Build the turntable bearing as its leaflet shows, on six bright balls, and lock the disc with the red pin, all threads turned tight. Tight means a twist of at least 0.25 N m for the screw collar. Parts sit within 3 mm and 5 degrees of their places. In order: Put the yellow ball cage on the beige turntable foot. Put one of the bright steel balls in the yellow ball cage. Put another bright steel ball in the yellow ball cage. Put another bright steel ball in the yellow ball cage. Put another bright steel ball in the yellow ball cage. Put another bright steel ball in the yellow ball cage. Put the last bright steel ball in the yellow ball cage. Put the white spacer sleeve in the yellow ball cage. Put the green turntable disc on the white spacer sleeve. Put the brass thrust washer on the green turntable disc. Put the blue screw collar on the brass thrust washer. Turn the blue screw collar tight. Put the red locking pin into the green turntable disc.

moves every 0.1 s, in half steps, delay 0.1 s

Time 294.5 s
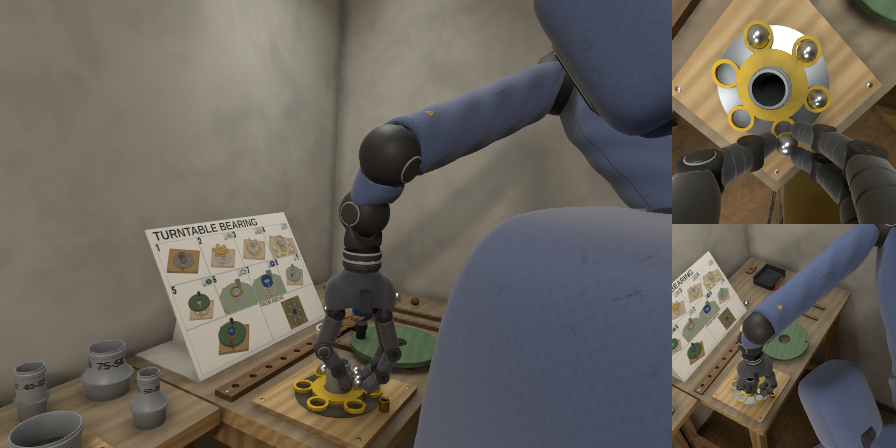C508 R508584421500600500599500515013t500482676i515516678m485518678e601458466

R494518498
R492534498
R496532498
R498520498500500500500t500507498i500496499m500492497
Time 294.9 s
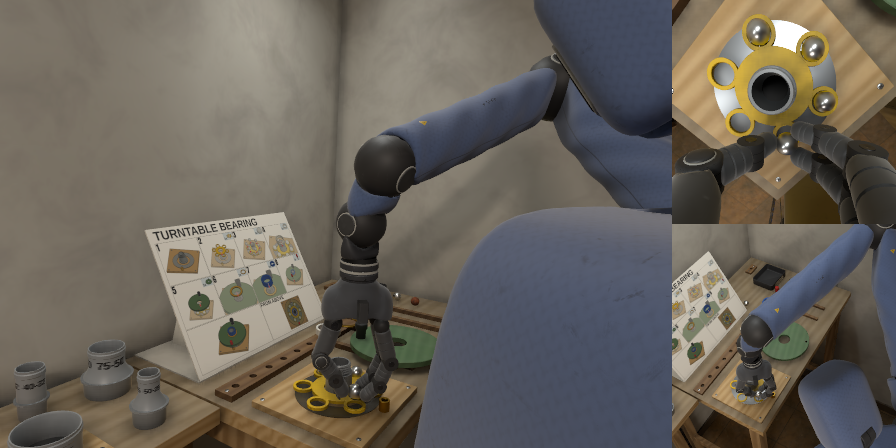C508 R507590422500600500599500515013t500482676i515516678m485518678e597462468

R500508498t500502499i500499499m500497499
R500502498t500499500i500501500m500501500e500500500
Rt500498500i500502500m500502500
Rt500497500i500504500m500504500
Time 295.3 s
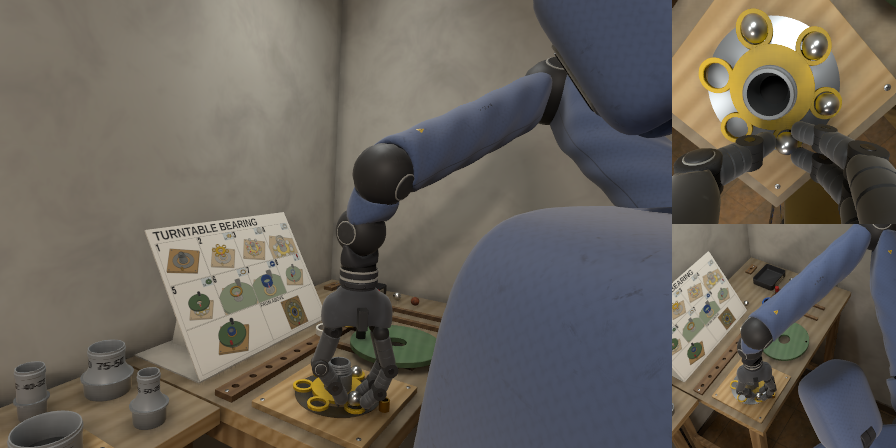C508 R507591422500600500599500515017t500479677i515517678m485520678e597462468

hold
hold
hold
hold
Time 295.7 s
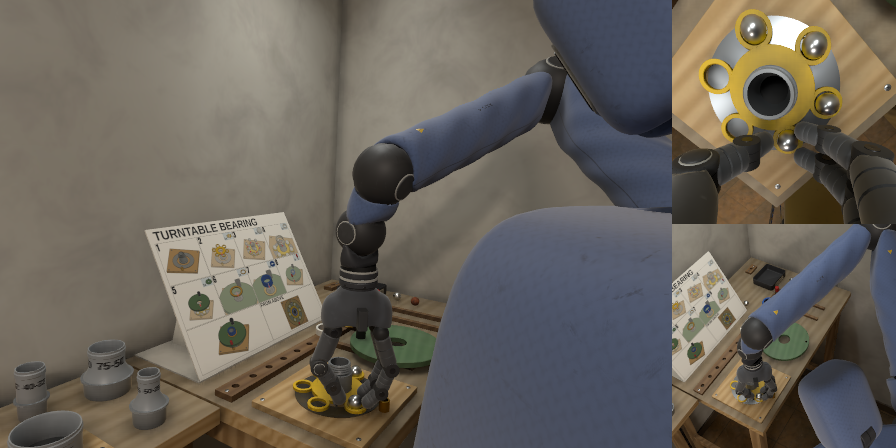C508 R507591422500600500599500515022t500477677i515521678m485522678e597462468

hold
R500466502
R503434512500502500500t500496500i500504500m500504500
R510426538500514500500i500505500
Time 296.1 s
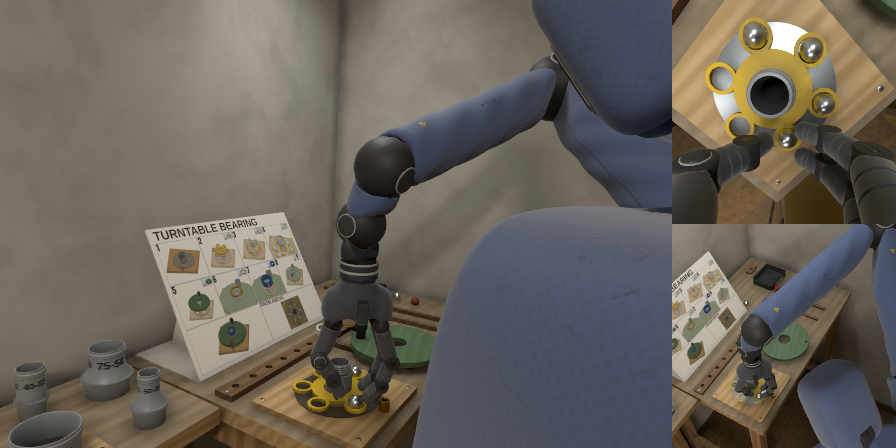C508 R508582424500600500599500513025t500475677i515522678m485524678e601459467

R517436569502528500500t500496500e568480491
R525460601502540500500e572494501
R530486617502548500500e567512511
R530498623502548500500e559522515
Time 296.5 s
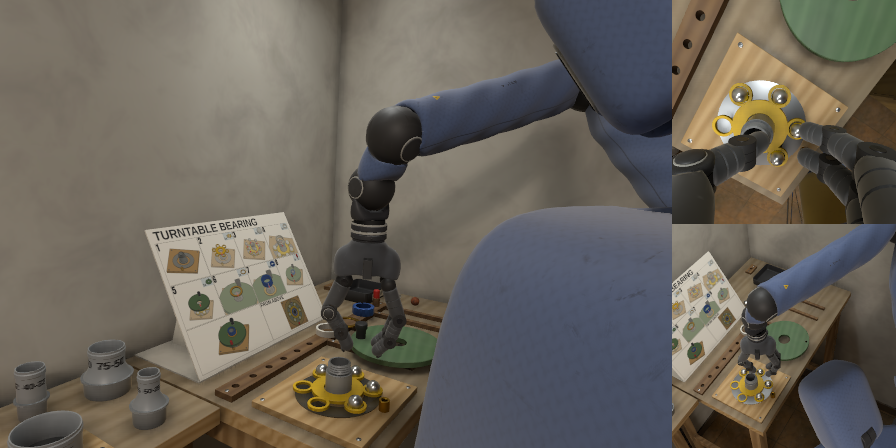C508 R513575444499600501599501486031t500473677i515525678m485526678e617457467

R530498623504546500500e549522514
R530498621504548500500e543522514
R530500621506548500500e532502498
R530500621506546500500e522488489
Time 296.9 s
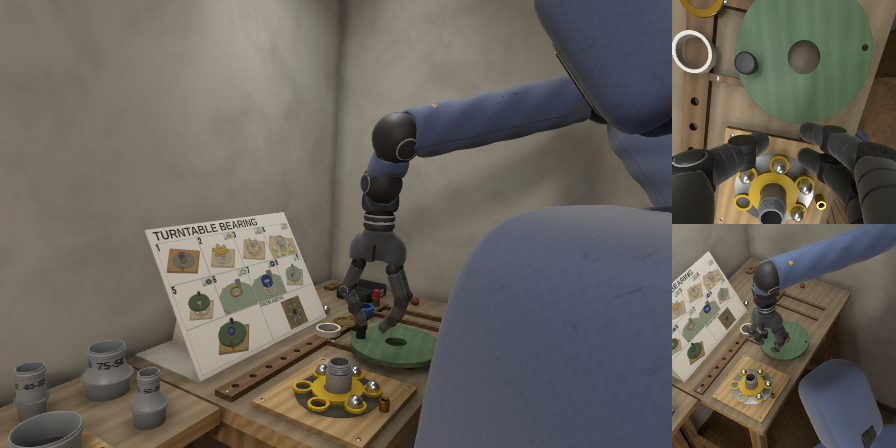C508 R521575475499600502585502448031t500473677i515526678m485526678e626461468

R530496625506548500500e520500497
R530498623506548500500e516516509
R530500623504548500500e509522516
R530498623506546500500e503524516
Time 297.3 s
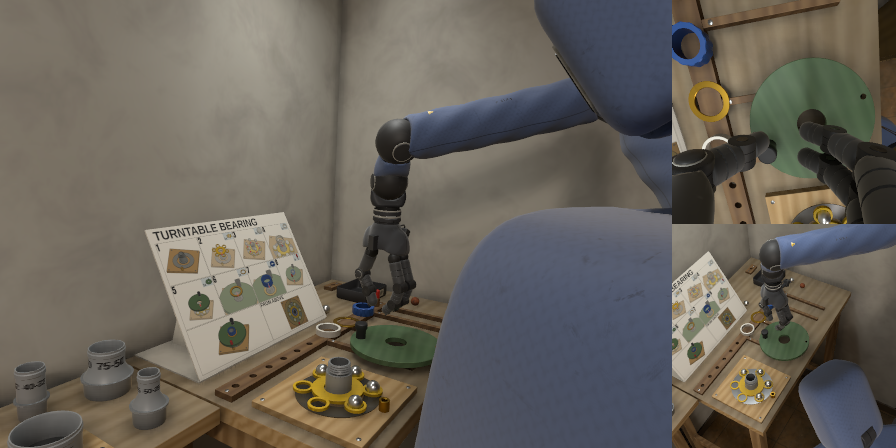C508 R528575503500600503561503420031t500473677i515526678m485526678e630462469

R530498623506546500500e497524516
R530500623506548500500e489526519
R528498625506548500500e481528519
R530498625506548500500e475530519
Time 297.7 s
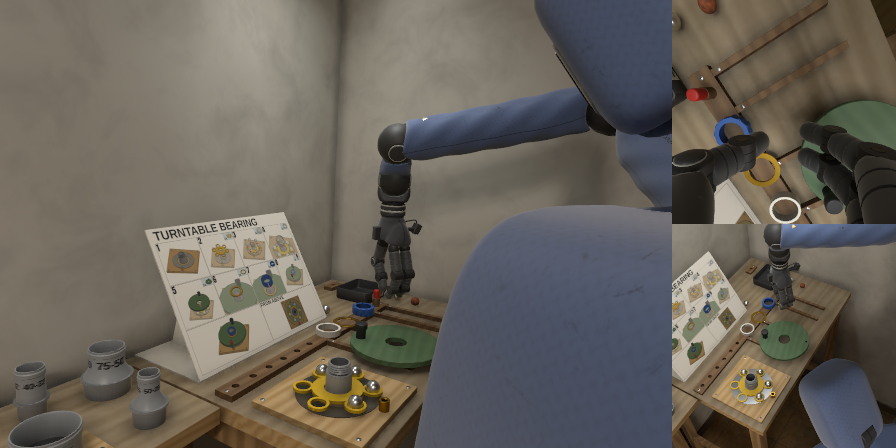C508 R534575528501600505533504406031t500473677i515526678m485526678e628467473

R530498623506548500500e467532522
R528498623506548500500e457534522
R526500621506546500500e441524517
R528500623506548500500e425520514
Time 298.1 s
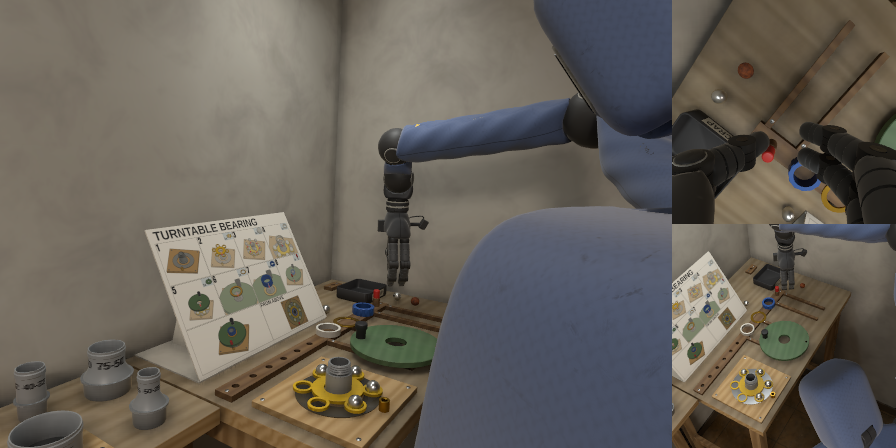C508 R541575556503600505497505400031t500473677i515526678m485526678e619473476

R526502617506546500500
R520518591506536500500
R513534561506524498500
R508542534506512498500
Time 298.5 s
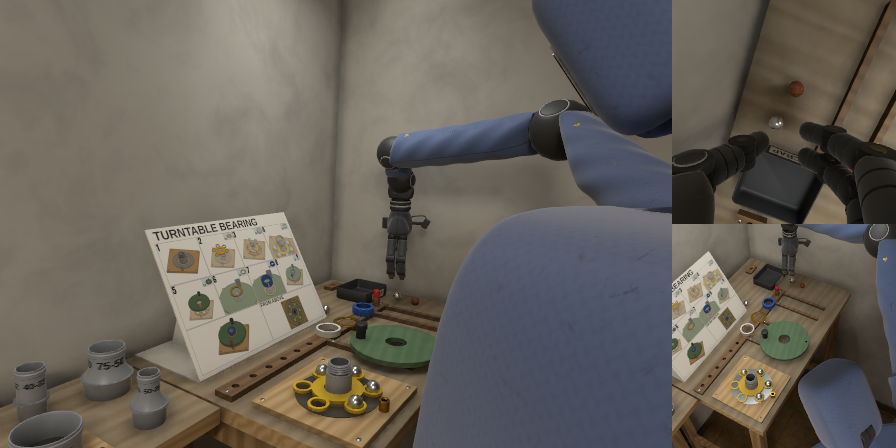C508 R547581577504600506468507405031t500473677i515526678m485526678e607481481

R500542510
R498526500
R496508498502500500500
hold
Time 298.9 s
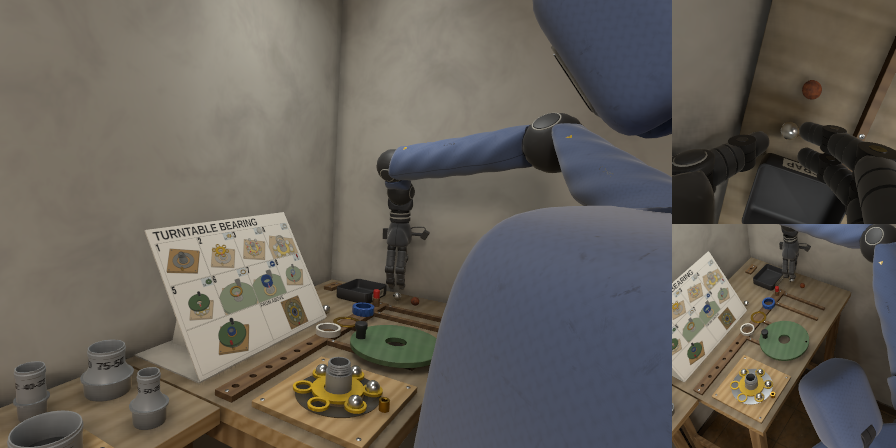C508 R547586579505600507468508406031t500473677i515526678m485526678e607485482

hold
hold
R500514494
R500532492
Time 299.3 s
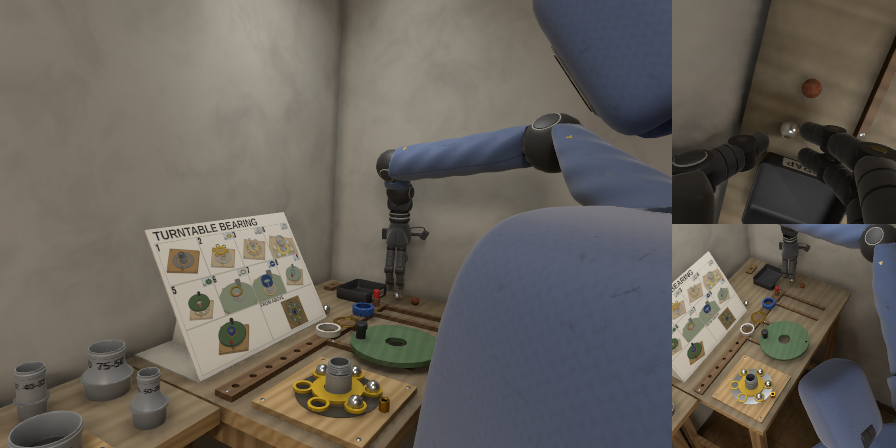C508 R546587578505600508468509406031t500473677i515526678m485526678e608486483

R500534494
R498524496
R498520496
R500516498
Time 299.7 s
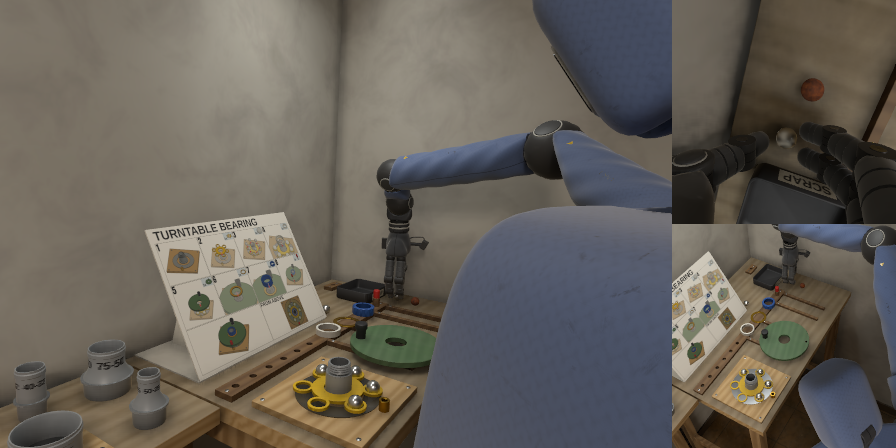C508 R546594578505600507468509406031t500473677i515526678m485526678e609489484

R500506498
hold
R500496496
Rt500505499i500497500m500496500
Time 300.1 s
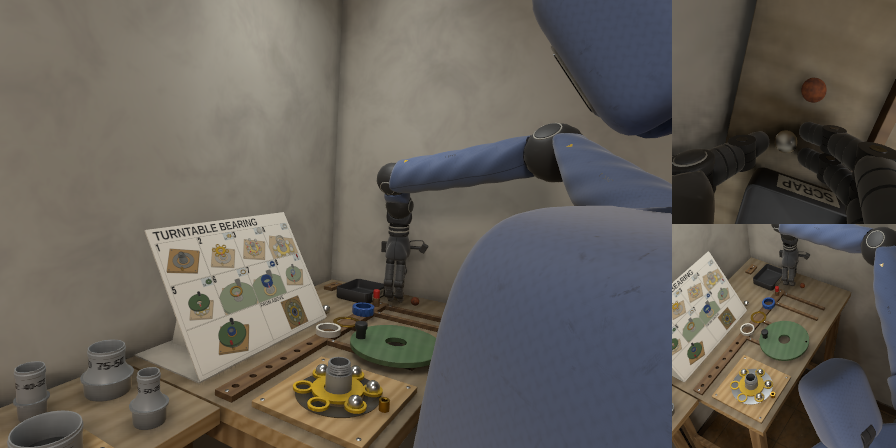C508 R546595578505600508468509406031t500473677i515526678m485526678e610490484

Rt500506499i500496500m500495500
Rt500506500
R498498498t500504500i500496500m500495500
Rt500504500i500496500m500495500
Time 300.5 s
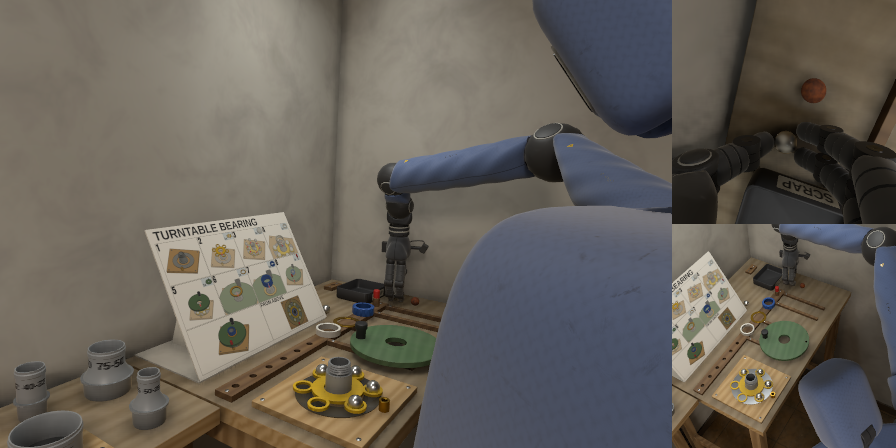C508 R546595578504600508468509406019t500479676i515521678m485520678e609490484

Rt500505500i500496500m500495500
Ri500496500m500495500
Rt500501500i500499500m500499500
Rt500504498i500497499m500496498
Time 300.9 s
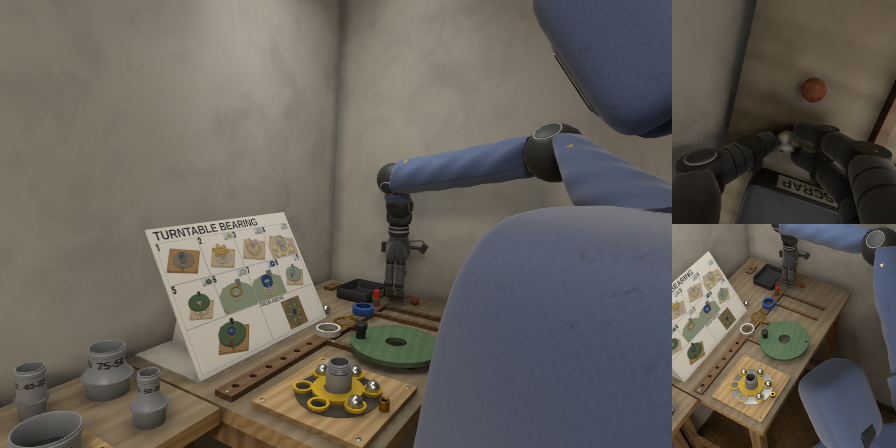C508 R546595578504600508468509406016t500480677i515519678m485518679e609490484

Rt500508496i500495498m500494497
Rt500510496i500494498m500493497
Rt500510496i500493497m500492497
hold
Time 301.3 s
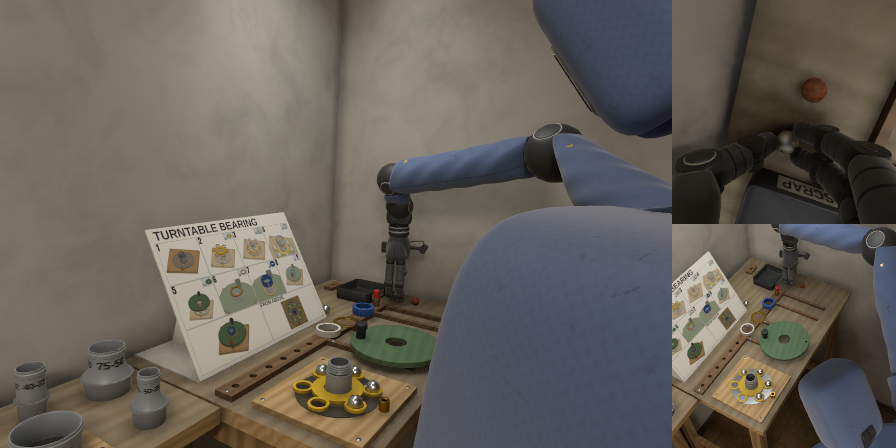C508 R546595578505600508468509406014t500482676i515519678m485518678e609490484

hold
Ri500493498
hold
R500494496
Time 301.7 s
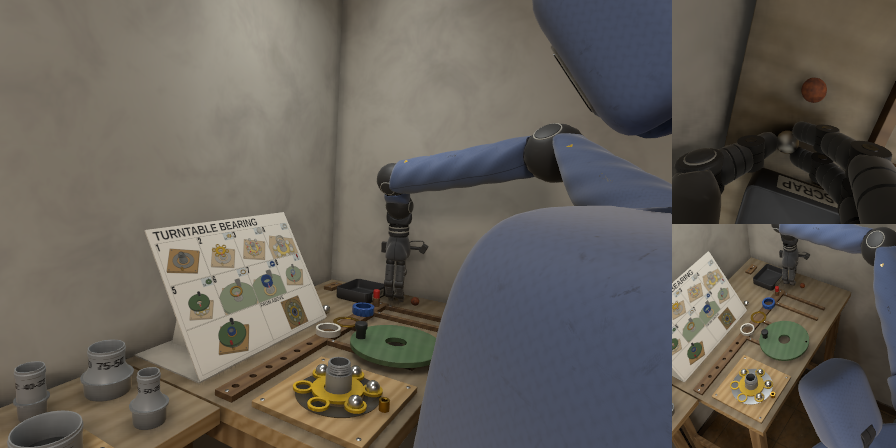C508 R546595578505600508468509406014t500482676i515519678m485518678e609490484

hold
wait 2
R498494498
R498486498
R498460496
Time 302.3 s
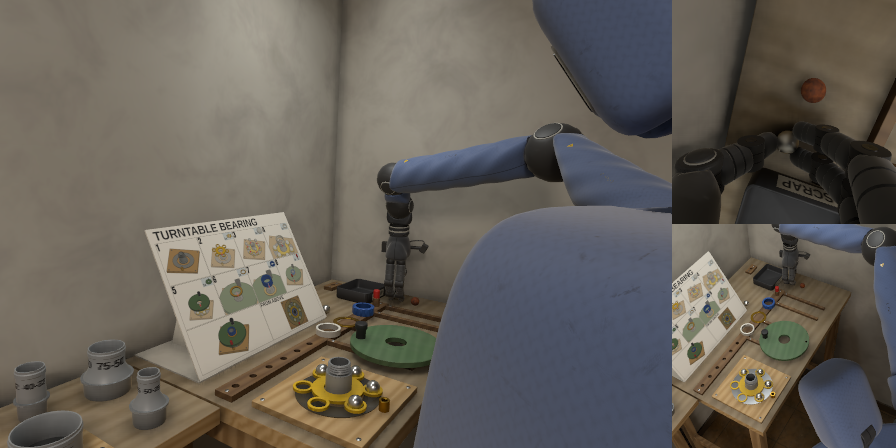C508 R546595578504600508468509406013t500482676i515518678m485518678e609489484

R498434492e481470487
R491422476
R480426455
R468450423498502500500
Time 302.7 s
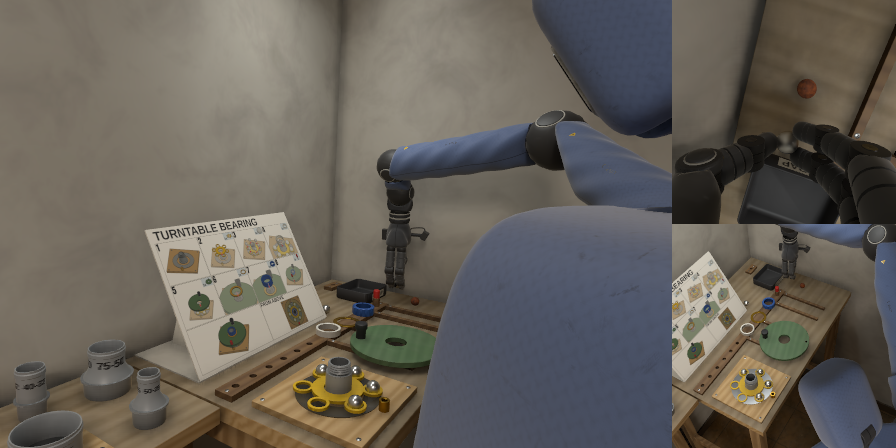C508 R545581575504600508468509406013t500482676i515518678m485518678e610480480

R457474400
R453488388496502500500e521470485
R450494382e511462479
R448496382496502502500e509470484
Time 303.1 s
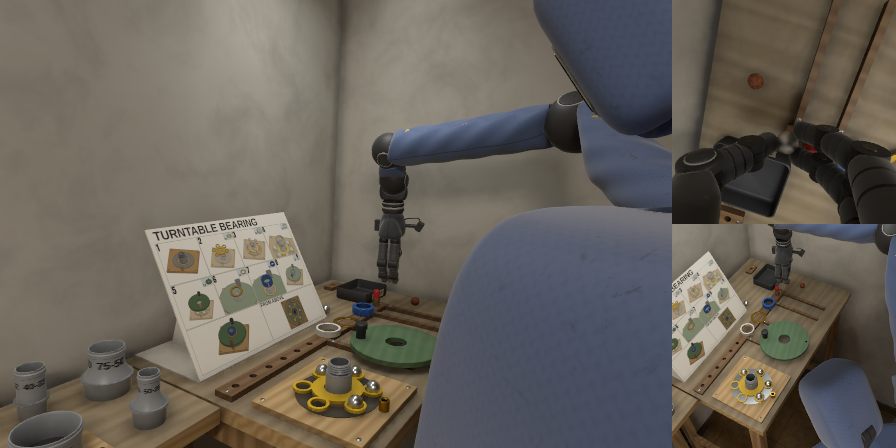C508 R535576550504600507467508406013t500482676i515518678m485518678e616471475

R450498382e510486492
R453498386496502502500e506494496
R450500382e500496498
R448498382496502502500e490486492
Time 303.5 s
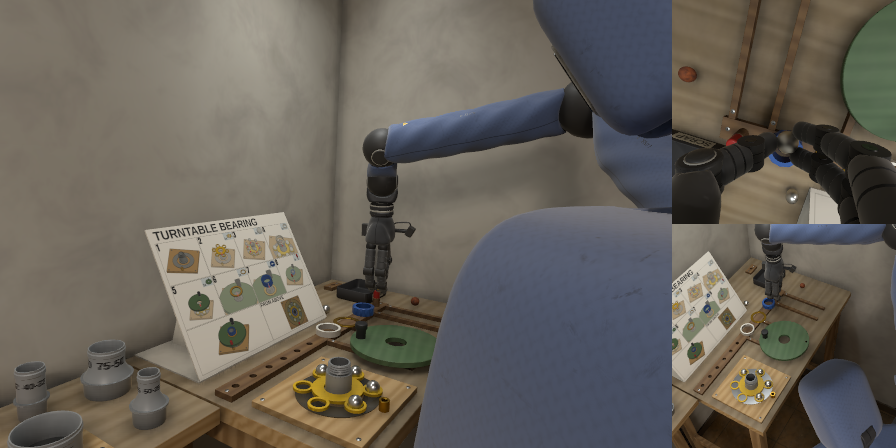C508 R526576528503600506465507407013t500482676i515518678m485518678e619467473

R448496382e479470481
R448496382494502500500e477476483
R448498380e478490493
R448500382496502502500e478498499
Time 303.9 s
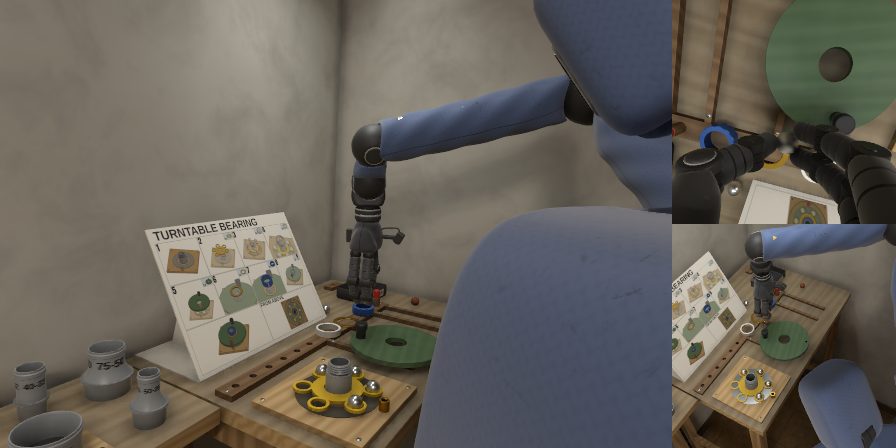C508 R515576502503600505464505407013t500482676i515518678m485518678e614461469

R451500386496502502500e476500499
R450498384e468500500
R450498382496502502500e462502500
R448500382e458502498
